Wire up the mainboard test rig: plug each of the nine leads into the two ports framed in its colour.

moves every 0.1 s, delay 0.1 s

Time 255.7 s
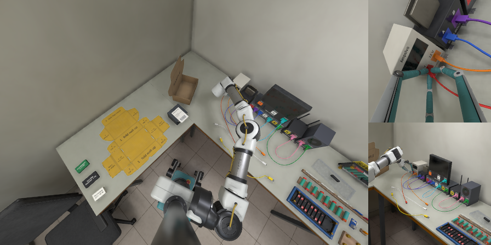C568 R599719413554568549449573454008t500490700i510504700m491505700e578642295

hold
Ri479483491
hold
Rm520487492
R515499505i479482490
R516499505
R517500506i478483490m520487492
R519501506
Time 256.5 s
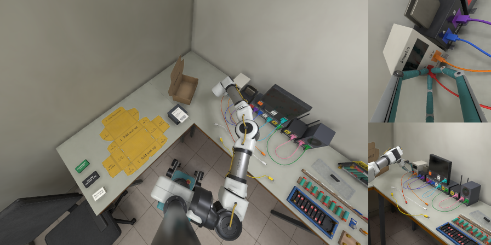C568 R599719414554569549449573454008t500490700i510505699m491506699e578642295

R519501507
R519501507
Rt500499500m519486493
Ri478482491
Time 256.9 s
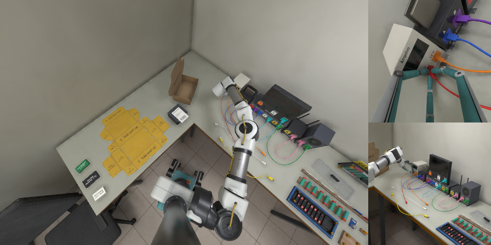C568 R600720414554569549449573454008t500491700i510506699m491506699e579643296

Rt500498500
Ri477482491
Rt500498500
R517501506t500498500
R514501504
R511501503m519485493
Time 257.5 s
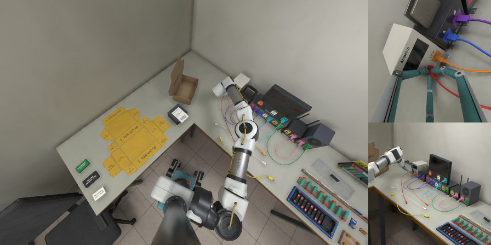C568 R600720414554569549449573454008t500490699i510505699m491505699e579643296

R509501502m519486493
R506501501t500501500
R504501500i477484491
R504500500i476486491
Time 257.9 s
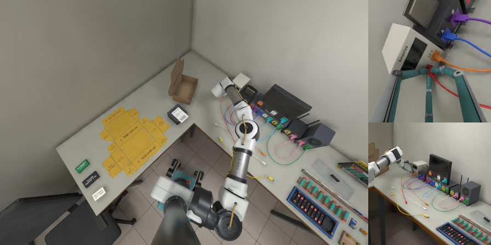C568 R598720413555568549449573454007t500489699i510501699m491501699e578642295

R505499501t500501500i476488491m519491493
R505499502i476489491m520493493
Rt500502500i476490491m520493494
Ri476491491m520494494
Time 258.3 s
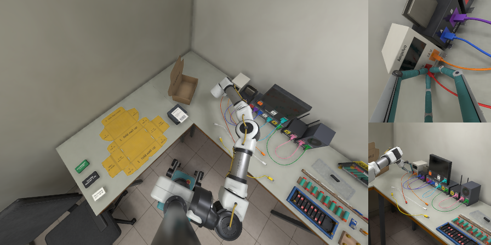C568 R597720413555568549449574455008t500488700i510501699m491501699e578641295

Ri476492491m520495493
Rt500503499i475491491m521495493
R505498502t500497500i480495492m516498494
R504498502t500494499i483496492m513500494
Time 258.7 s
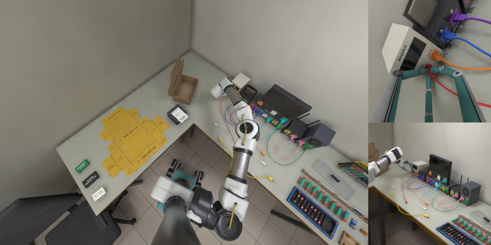C568 R597720413555568549450574455008t500489700i509503700m491503700e577641295

R503497502i484497492m512501494
Rt500497500i485497493m512500494
R500497500i486497494m511500496
Ri487497495m511500496
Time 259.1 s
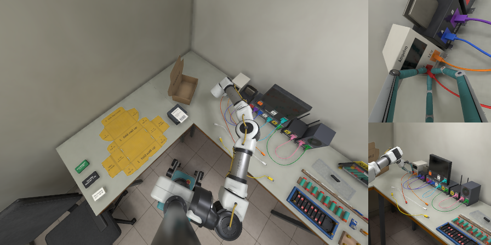C568 R597720412555567549450574455012t500485699i509506698m490506698e577641294

R497494498i488497495m510500497
R494489494i489498496m509501497
R488486488500500500500t500498501i490498496
R481486482i491498497m507501498
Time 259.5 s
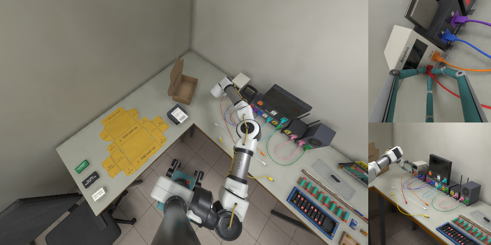C568 R596718411555567549450574455015t500483700i509506698m489507698e577638293

R474488475499499501500t500502500i497499500m502499500
R471495471497499502500t500507498i495497499m506496499
R469499468496498504500t500511496i490494497m511493496
R466501466496498504500t500508497
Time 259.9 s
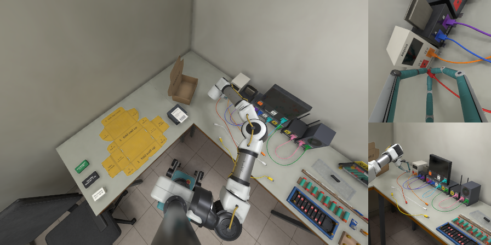C568 R587716403553569549449572453008t500490698i509503698m489505698e581631291

R476499476496497504500t500496502i503505502m499502501
R492497492496497504500t500494503i504506502m499503502
R507495508496498504500i503506501m499504501
R516495516i501502500m500501500
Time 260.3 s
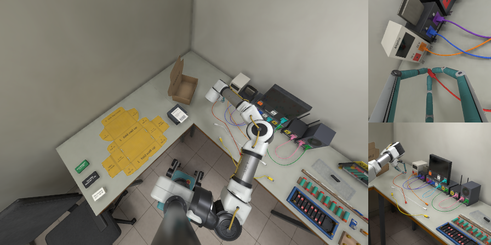C568 R582716398549574547447568449016t500486700i513508700m488508700e584630289

R518495518498499502500i500499500
R516495516i499498500m500499500
R511496512t500501500
R506496507
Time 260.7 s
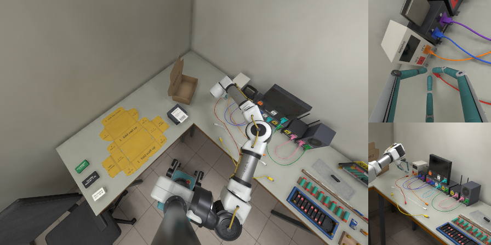C568 R588715404547576546446566447016t500486700i512507700m488507700e583633290

hold
hold
hold
R498500499500499500500
R494502500501494500500t500497500i502501500m498501500e504500498
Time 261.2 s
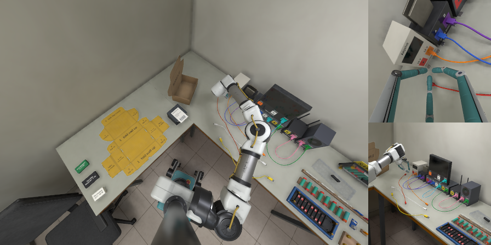C568 R589715405547575546447566447015t500487700i512507700m488507700e583633290

R491505500502489500500
R489507501503484499500i502501500
R488508501504482498500
R488508501506480497500
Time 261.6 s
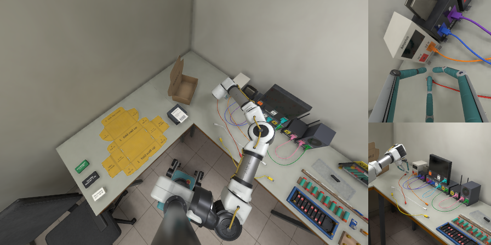C568 R585717406540574555456568441020t500484700i514508700m486508700e588632288

R488508500506479497500
R488508500507479496500
R487509500507481496500
R486510501506485496500
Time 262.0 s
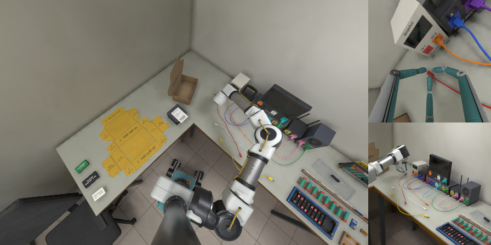C568 R581720407529568568473574438020t500484700i514508700m486508700e594632284

R485509501504490497500
R489506501502494498500
hold
hold
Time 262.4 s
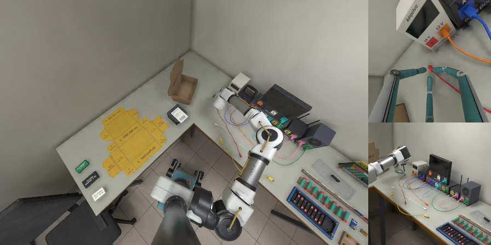C568 R577722408524564573480576439020t500484700i514508700m486508700e595634283

hold
R502500507500502500500
R504502514500504500500e488510510
R504507516500505500500e485515513
R503511514500505500500e485515512
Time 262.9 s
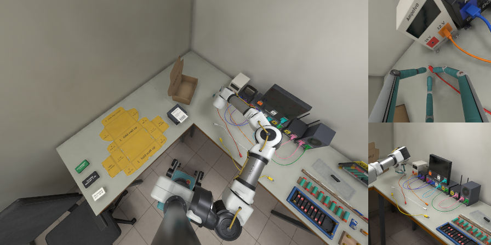C568 R578723411525565572479576439020t500484700i514508700m486508700e592636286

R502513508
R500512504501502500500
R499509501
Rt500504500i497498500m503498500
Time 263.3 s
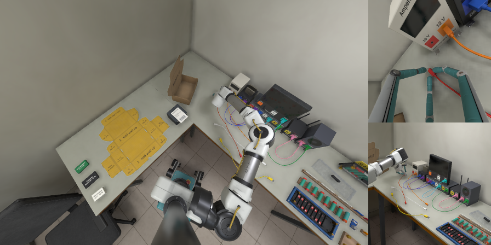C568 R579727413528564571476576440020t500484700i514508700m486508700e589639288

R499501500t500506500i495497500m505497500
R499500499
R499500499t500504498i495497498m505497498
Rt500501499i497499499m503499499
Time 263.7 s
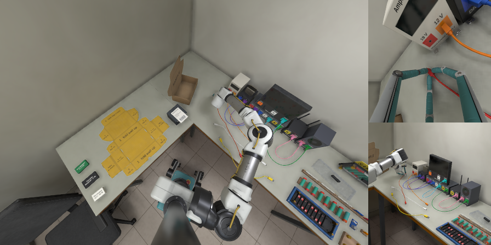C568 R579728414528564571476577440011t500489700i511506700m489506700e589639288

hold
Rt500499501m503500500
R499498499i496500500
R499496499i496500499m504500499
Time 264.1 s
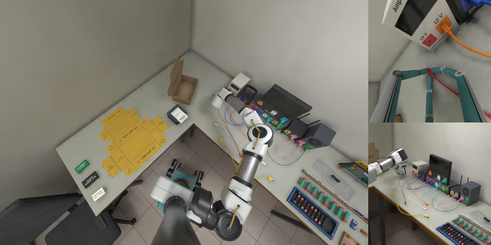C568 R579728414528564571476577440010t500490699i511505700m489505700e589639288

R499493499
R499490499i495499499m505500499
R498487499i495499499
R498485499
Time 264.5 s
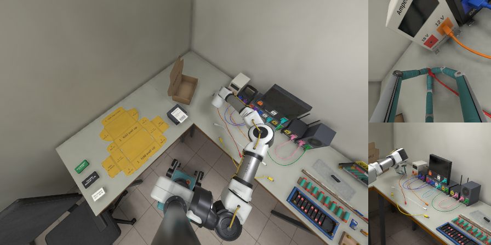C568 R579726413528564572476577440010t500490700i511506700m489506700e589638287

R499483499i494499498m506499498
R499483499
R499486499
Ri493499498m507499498
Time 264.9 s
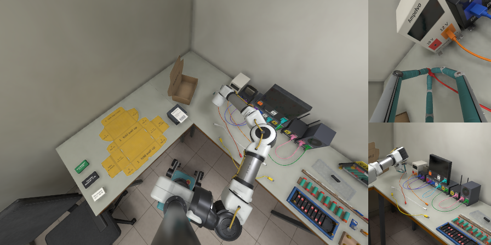C568 R579721413528564571476577440010t500490700i510505700m490505700e590636286

hold
Ri493499497
hold
Ri492499497m508499498
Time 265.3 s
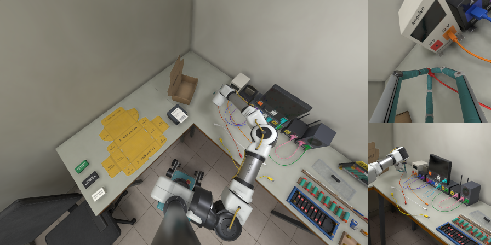C568 R579720413528564571476577440010t500490700i510505700m490505700e590635286

hold
R500499499500501500500
R503500496499505501500m509498497
R506501492498511501500i491499498
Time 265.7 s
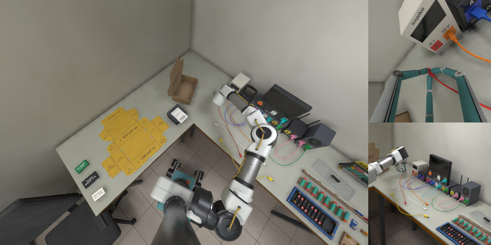C568 R580720413529564571475577441009t500490700i510505699m490505700e590635286

R509502490498516501500
R510501491498519501500
R511501491498520500500m510498497
R512500492499520500500i490498497
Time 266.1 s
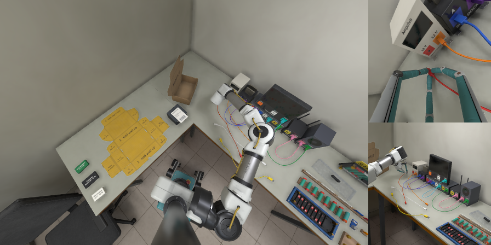C568 R584721410541566563463575445009t500490700i510505700m490505700e586636289

R513498493499518499500
R515497495500515499500
R515496496e493503504
R512496497i489498497m511498497
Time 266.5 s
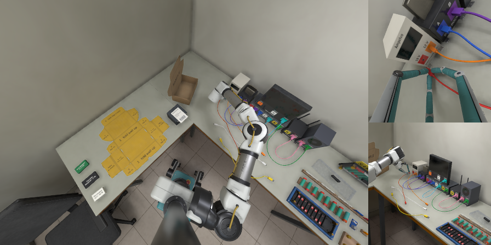C568 R590721407551567554454575452009t500490700i510505700m490505700e582637291

R508496498
hold
R500498499i489498496m511498496
Ri488498496
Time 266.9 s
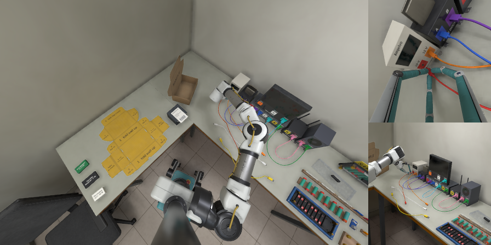C568 R592721407552566554454575452009t500490700i510505700m490505700e583636291

Rm512498496
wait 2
R501497502i488498496m512499496
R504495504
R505495506i487498496m513499496
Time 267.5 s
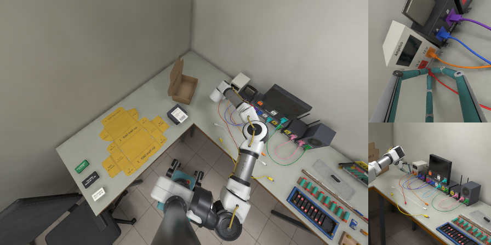C568 R593720408552566554454575452009t500490700i510505700m490505700e583636291

R505496506
R505497505
R504498504i487498495
R503499502m513498495
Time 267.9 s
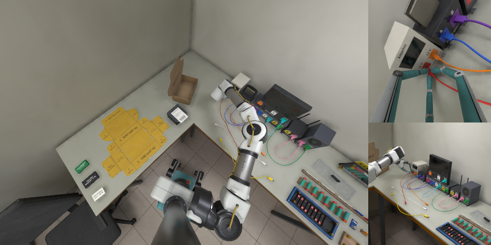C568 R595719410552566554454575452009t500490700i510505700m490505700e582637291

R501499501i486498495
Rm514498495
hold
hold
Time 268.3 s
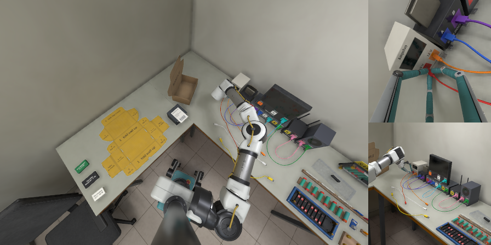C568 R595719410552566554454575452009t500490700i510506699m490506699e582638291

R498499498
R496499496
R494499494i485497496
R492498492m515497496
Ri485497495
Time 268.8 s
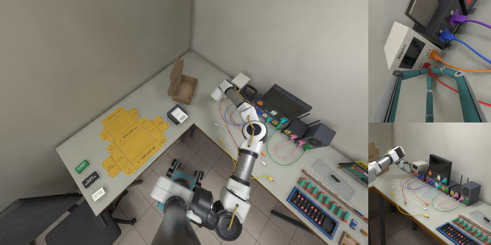C568 R594720409552566554454575452009t500490700i510505700m490506700e582637291

R495498496
R497499498m516497495
hold
hold
R500499501i484497494m516497494
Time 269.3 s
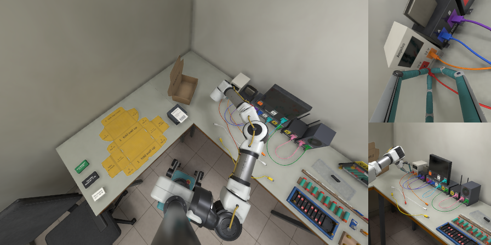C568 R593720408552566554454575452009t500490700i510505700m490505700e583636291

R501500502
R502500503
R503499503
R503499504m517498494
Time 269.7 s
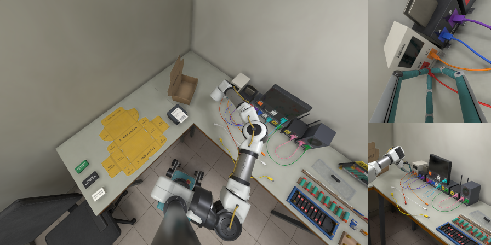C568 R594720409552566554454575452008t500490700i510505700m490505700e582637291

R503499504i484498494
R502499502
hold
R501498500
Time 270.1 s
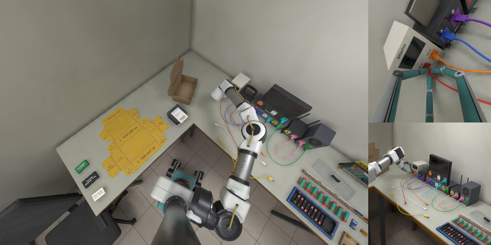C568 R595720410552567554454575452009t500490700i510505699m491505700e582638291

Ri483498494
Rm517497494
hold
Ri482497494
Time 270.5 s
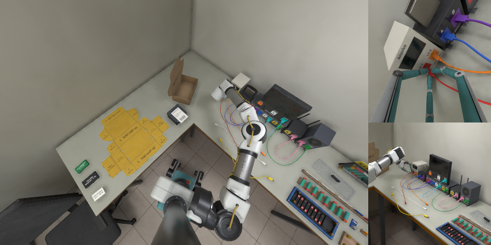C568 R595720410552566554454575452009t500490700i510506699m491506700e582638291

R501498500
R502498501
Rm518496493
hold
Ri482496494
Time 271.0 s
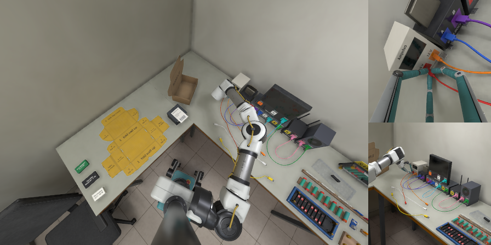C568 R596720411552567554454575452009t500490700i510506699m491506699e582638292

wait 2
R503498502500500500500i481496494
R505498503
R506498504499499500500
R507499505499499501500i481495494m519495494
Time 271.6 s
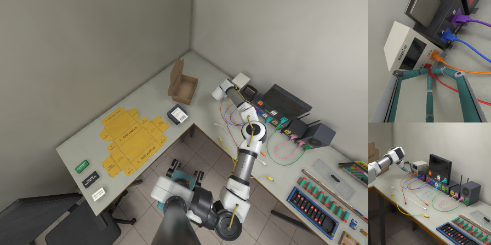C568 R596720411552567553454574452010t500490700i510507700m490507699e583639292

R508499505i481494493
R509498505500499501500i481493493m519493493
R508498505i481491493
Ri481490493m519490493
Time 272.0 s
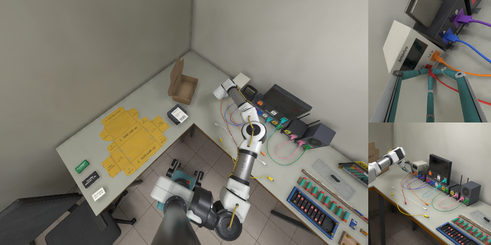C568 R597720412550569553453573450012t500490700i509509700m490509700e584640292

Ri481489493
Ri481488493m520489493
Ri481487492m520488492
Ri481486492m520488492
